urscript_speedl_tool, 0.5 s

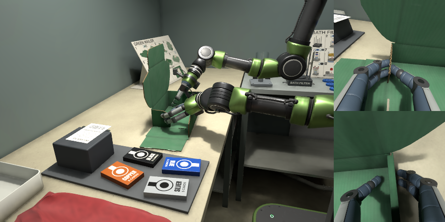R 23 363 1031, -53 84 15, 27 0 96, 34, tips 0 -26 146, 12 25 147, -12 25 147. L -17 345 814, -85 47 22, 25 0 97, 0, tips 0 8 143, 12 -6 145, -12 -7 144. Base. Camera 393, -2 37 93, 100 4 0

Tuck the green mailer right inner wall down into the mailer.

speedl(in_tool([0.000, 0.009, -0.001, 0.00, 0.00, 0.00]), a=5) # right
rq_move(215) # right
set_thumb([0.000, 0.017, 0.000]) # right
set_index([0.000, -0.016, 0.000]) # right
set_middle([0.000, -0.016, 0.000]) # right
speedl(in_tool([0.000, 0.000, 0.000, 0.00, 0.00, 0.00]), a=5) # left
rq_move(255) # left
set_thumb([0.000, 0.000, 0.000]) # left
set_index([0.000, 0.000, 0.000]) # left
set_middle([0.000, 0.000, 0.000]) # left
set_base([0.000, 0.000, 0.000])
